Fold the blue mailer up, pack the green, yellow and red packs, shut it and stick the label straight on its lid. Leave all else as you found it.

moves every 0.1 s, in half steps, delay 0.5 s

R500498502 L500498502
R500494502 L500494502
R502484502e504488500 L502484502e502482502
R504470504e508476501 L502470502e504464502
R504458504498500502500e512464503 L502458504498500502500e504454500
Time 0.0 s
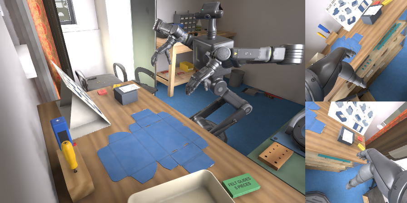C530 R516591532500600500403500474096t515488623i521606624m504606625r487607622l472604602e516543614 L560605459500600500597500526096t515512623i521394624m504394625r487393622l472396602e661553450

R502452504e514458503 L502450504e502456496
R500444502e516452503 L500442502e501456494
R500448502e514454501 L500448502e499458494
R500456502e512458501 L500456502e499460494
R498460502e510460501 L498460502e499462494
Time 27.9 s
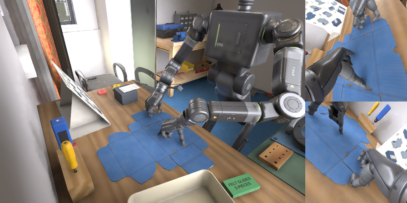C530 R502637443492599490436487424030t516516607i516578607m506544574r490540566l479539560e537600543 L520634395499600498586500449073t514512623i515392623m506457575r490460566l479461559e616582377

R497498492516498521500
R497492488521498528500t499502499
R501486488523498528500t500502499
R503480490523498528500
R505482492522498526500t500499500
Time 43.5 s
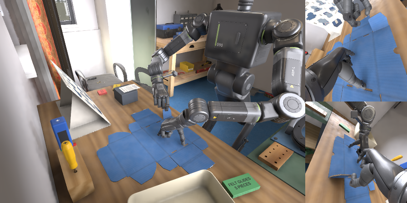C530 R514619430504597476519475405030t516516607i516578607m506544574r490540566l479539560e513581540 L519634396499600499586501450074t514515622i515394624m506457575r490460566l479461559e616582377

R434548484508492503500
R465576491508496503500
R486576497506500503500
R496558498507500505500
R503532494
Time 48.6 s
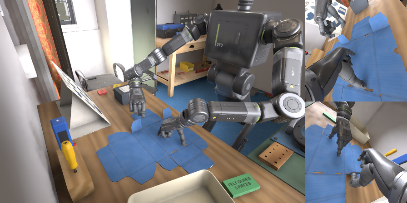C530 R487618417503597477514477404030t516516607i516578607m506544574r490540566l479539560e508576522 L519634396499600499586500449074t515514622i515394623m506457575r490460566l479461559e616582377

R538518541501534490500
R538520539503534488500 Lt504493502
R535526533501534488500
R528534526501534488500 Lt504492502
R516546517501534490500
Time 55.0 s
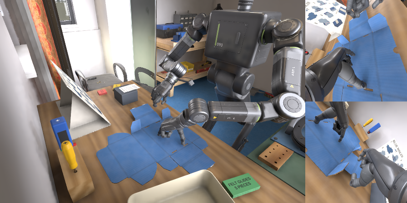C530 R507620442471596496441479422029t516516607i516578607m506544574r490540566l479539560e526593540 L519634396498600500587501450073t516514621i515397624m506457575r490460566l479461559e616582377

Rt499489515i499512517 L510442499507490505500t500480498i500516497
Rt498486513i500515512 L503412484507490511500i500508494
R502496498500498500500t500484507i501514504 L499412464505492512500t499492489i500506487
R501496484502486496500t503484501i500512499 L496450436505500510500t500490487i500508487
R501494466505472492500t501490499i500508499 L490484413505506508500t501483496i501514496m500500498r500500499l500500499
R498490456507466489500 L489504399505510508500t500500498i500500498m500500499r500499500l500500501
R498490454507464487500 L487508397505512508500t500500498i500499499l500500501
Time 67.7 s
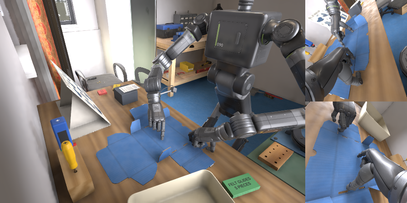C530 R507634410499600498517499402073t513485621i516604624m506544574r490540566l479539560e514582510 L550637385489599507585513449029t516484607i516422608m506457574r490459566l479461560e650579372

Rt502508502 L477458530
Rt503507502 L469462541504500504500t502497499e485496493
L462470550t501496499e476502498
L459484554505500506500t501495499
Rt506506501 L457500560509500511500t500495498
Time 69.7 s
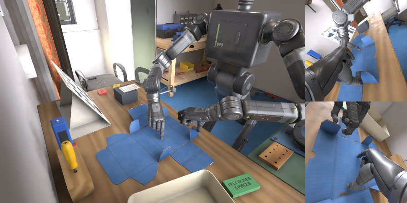C530 R507634410499600498518498402071t513487621i516601625m506544574r490540566l479539560e514581510 L539621401475596515582529451029t516484607i516422608m506457574r490459566l479461560e646582374

hold
Rt509505502
L500500496500496500500
L503498490502484498500
Rt509505501 L504498482504470496500
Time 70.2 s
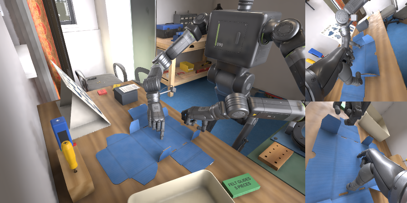C530 R507634410499600498518498402070t514487621i515601625m506544574r490540566l479539560e514581510 L541618398478597513583526450029t516484607i516422608m506457574r490459566l479461560e648578371

Rt509505501 L506498479504466496500
L506500479502466496500
L506502477501466494500
L506504477503466494500
L506506477504464496500
L506508479504466496500
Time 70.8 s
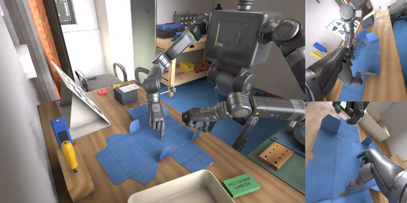C530 R507634409499600498518498402070t515487622i515600625m506544574r490540566l479539560e514581510 L542618396478597512588525461029t516484607i516422608m506457574r490459566l479461560e650578371

Rt508505501 L506510479503466494500
L506516479505466493500
L506526479506466495500
L504538478508466497500
L500554480512468497500
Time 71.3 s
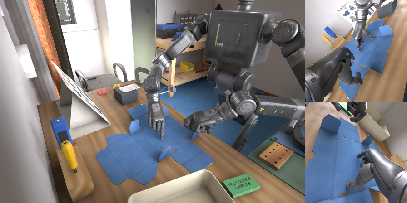C530 R507634410499600498519498402070t515487622i515601625m506544574r490540566l479539560e514581510 L545619389479598508598521494029t516484607i516422608m506457574r490459566l479461560e655580374

L497566484512472497500
L497562488508480497500
L495548492506488497500
L487526489
L483508487498500498500
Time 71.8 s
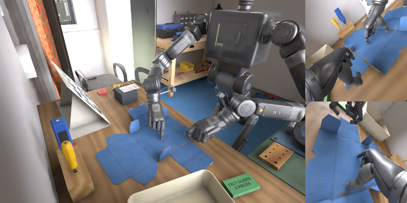C530 R507634410499600498518498402070t515488622i515601625m506544574r490540566l479539560e514581509 L546625384481598507596517523029t516484607i516422608m506457574r490459566l479461560e657586380

L487502491494500497500
Rt508504502 L492498497487500493500
L490492501479502488500
Rt508504501 L490484503474502482500t498498500
L490480503472500480500t498498499
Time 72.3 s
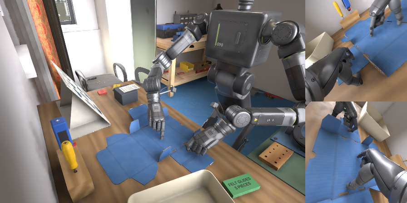C530 R507634410499600498518498402070t515488622i515601625m506544574r490540566l479539560e514581509 L545637381481598512591513539029t516484607i516422608m506457574r490459566l479461560e655592387

L488480505470500479500t498497499
Rt508504501 L487482507470500479500
Rt509504501 L487482507470500477500t499497498
Rt508504501 L491486509472502476500t501500500
Rt507504501i502491503 L491486511472502476500
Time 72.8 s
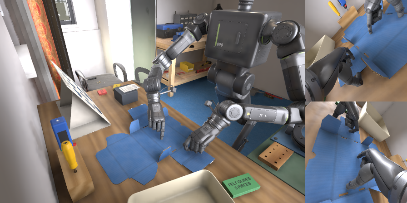C530 R507634409499600498518498402070t515487622i515600625m506544574r490540566l479539560e515581510 L544636380493600497592508537031t516486608i516422608m506457574r490459566l479461560e649594387

L489486511470500477500
L487488513470500477500
Ri502492502 L487490513472500478500
Ri502494501 L493490513478500484500
Rt506504501 L507494511496504502500
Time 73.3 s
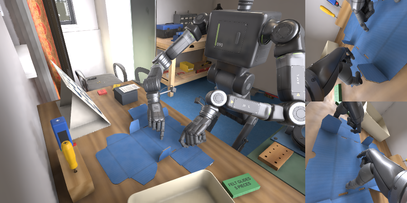C530 R507634409499600498518498402070t516488622i515601625m506544574r490540566l479539560e514581509 L542632381512595470593499536028t516483607i516422608m506457574r490459566l479461560e637596389

Ri502497501 L521498508512508519500e553500483
Ri502499500 L529496505520508526500e574496477
Rt505504501i502500500 L527488506521506528500
Ri502501500 L520478504521502530500
Ri502502500 L518470502521500530500
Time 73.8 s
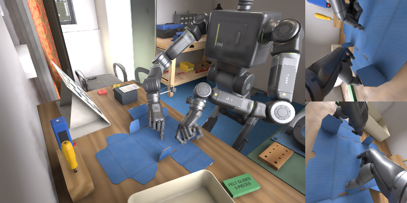C530 R507634409499600498518499402069t516488623i515599626m506544574r490540566l479539560e514581509 L541629383527583450593492537029t516483607i516422608m506457574r490459566l479461560e624597392

Ri502503499 L518462502521500530500
Rt505503500i502503499 L514466503516500525500
Ri502503499 L508480501509500513500
hold
Ri502503499
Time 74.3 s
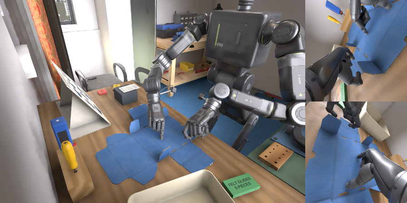C530 R507634410499600498518499402069t516488623i515600626m506544574r490540566l479539560e514581509 L546627386505593463594508532029t516483607i516422608m506457574r490459566l479461560e640596388

hold
Rt504503501
Rt503503501i502501500
Ri502500500
Ri502498501 L498500496
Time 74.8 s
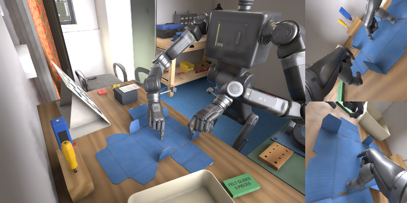C530 R507634410499600499518499402069t515489622i515603624m506544574r490540566l479539560e514581509 L548620387488596474592520534029t516483607i516422608m506457574r490459566l479461560e651593386

Ri502498501
Ri502496501
Ri502495501
Ri502494502
Rt504503500i502493502
Ri502492502
Ri502491503 L496510496506500501500
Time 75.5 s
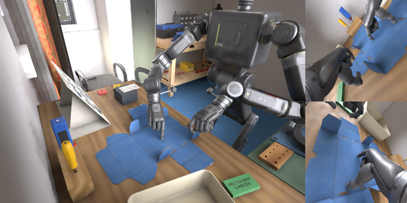C530 R507634410499600499518499402070t515489622i515603624m506544574r490540566l479539560e514581509 L548620386489596474592520534029t516483607i516422608m506457574r490459566l479461560e651593386

Rt504505501i502490503 L495526488518500504500
Ri502489503 L494540480529502505500
L494544478533502507500
L492542479531502507500
L492544479531502507500
L492544481527502506500
L495542486518502502500
L493534491510500499500
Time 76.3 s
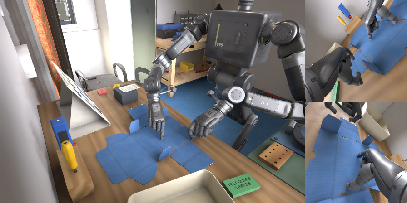C530 R507634410499600499518499402070t515488622i515602625m506544574r490540566l479539560e514581509 L548625385486598485592518536029t516483607i516422608m506457574r490459566l479461560e653592385

L489518493
L489514493
L485514489
L487512491t498500500
L491508493498500502500
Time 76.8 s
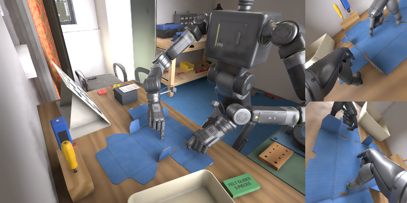C530 R507634410499600499518499402070t515488622i515602625m506544574r490540566l479539560e514581509 L546637381482598510592513538029t516483607i516422608m506457574r490459566l479461560e655589383

L492506495496500504500t496498500
Lt496498499
Lt495497499
Rt504504501
hold
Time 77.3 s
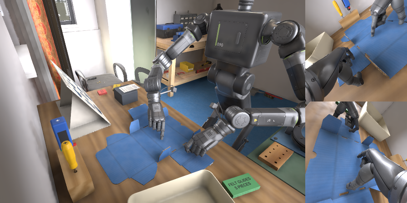C530 R507634410499600499518499402070t515488622i515602625m506544574r490540566l479539560e514581509 L544637379483598512592512538031t518485607i516422608m506457574r490459566l479461560e653589382

Lt496496499
hold
Ri504489502 Lt496496499
hold
Ri504489503 L495506494t496496499
L493502495498502500500
L492498497492502497500
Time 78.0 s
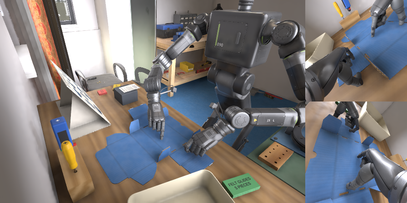C530 R507634410499600499517499402070t515488622i515602625m506544574r490540566l479539560e514581509 L544637379481598511591513538031t517485607i516422608m506457574r490459566l479461560e653590382

L490492499483502489500t496497499
L490486501474502482500
L488482501470502479500e462504497
L488482503468500479500t498497498e454504498
L488480505468500479500
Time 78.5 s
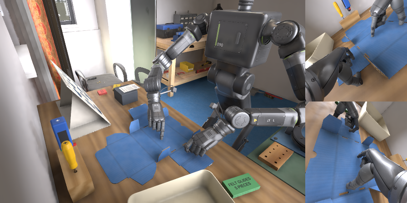C530 R507634410499600499517499401070t515488622i515602625m506544574r490540566l479539560e514581509 L544637379481598511591513538030t516484607i516422608m506457574r490459566l479461560e653590382

Ri504490503 L487480507468500477500t499497498
L485480509468500477500
Ri504490502 L487486513470500475500t502502501
L489486513470500477500t503503501
Rt502504501i504491502 L489486513470500477500
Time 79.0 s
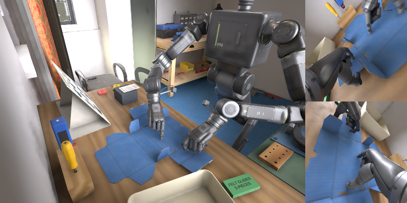C530 R507634410499600499517499401069t516488622i515602625m506544574r490540566l479539560e514581509 L543635379495600493593507535029t514484607i516422608m506457574r490459566l479461560e645591382

L487488515470500477500
Ri504490503 L493490515476500484500
L509494511496504504500
L523498508514506521500
Ri503490502 L529498505520506526500
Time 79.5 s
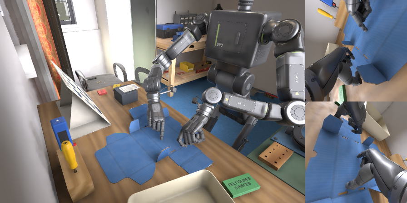C530 R507634409499600499517499401069t517488622i516602625m506544574r490540566l479539560e514581509 L541631381517591463594497534028t515483606i516422608m506457574r490459566l479461560e631593385

L526490504521506528500
L522476504521504528500
Rt502503500 L518468502521500528500e565482480
L516464503521500530500
Rt502504501 L514468503516500525500
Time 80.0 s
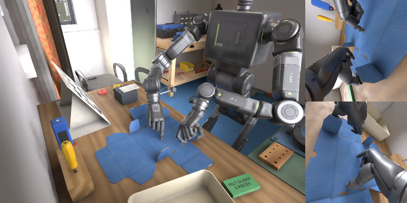C530 R507634409499600499517499401069t517489622i516601625m506544574r490540566l479539560e514581509 L542629383519586453594497533029t516483607i516422608m506457574r490459566l479461560e629594386

Rt502504501 L508480501509500513500
Rt502504501
hold
Ri503490503
hold
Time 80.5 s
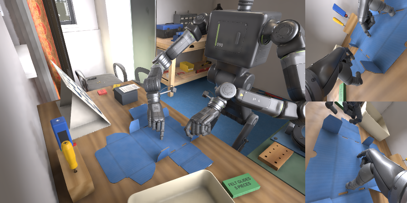C530 R507634409499600499517499401069t517488622i516602625m506544574r490540566l479539560e514581509 L546624385497595468594514531029t516483607i516422608m506457574r490459566l479461560e647590382

hold
Ri503490502 L498500502
hold
Ri503491502
hold
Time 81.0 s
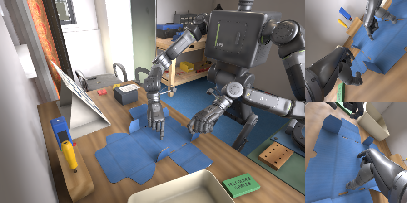C530 R507634409499600499517499401069t516488622i516601625m506544574r490540566l479539560e514581509 L548620385488596474592520532029t516483607i516422608m506457574r490459566l479461560e650589381

Ri503490502
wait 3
R505532512i503490503 L495516492512502503500
R505534512 L492534483524502504500
R505536512 L492542477531502505500
R505538512 L492540477531504505500
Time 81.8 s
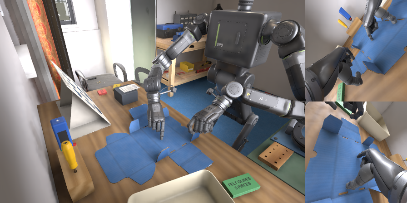C530 R507634409499600499517499401069t516488622i515601625m506544574r490540566l479539560e514581509 L548620386488596474592520532029t516483607i516422608m506457574r490459566l479461560e650589381

L492540479531504505500
L490540477529502505500
L490542481522502504500
L491538487516502501500
L489524489
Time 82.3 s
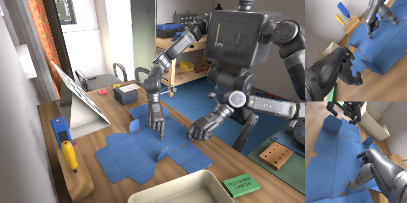C530 R507634409499600498517499401069t517488622i515601625m506544574r490540566l479539560e514581509 L546627383485598491592517534029t516483607i516422608m506457574r490459566l479461560e653587380

L485510489
L485506491
L485504491500500502500t499501500
L485504489
L485504489498500502500
